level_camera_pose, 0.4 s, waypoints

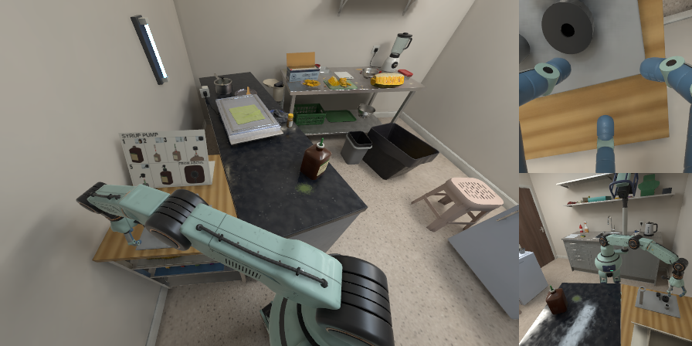R -494 692 298, -3 100 1, -66 -2 -75, 67, tips 0 -42 146, 36 21 146, -36 21 146. Base. Camera 1569, 0 74 67, 100 0 0
R376673324497600501434498425067t500500500i500500500m500500500 B500500500

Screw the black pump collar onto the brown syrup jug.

R387673330500600500449499414054t500503501i497499501m502498501
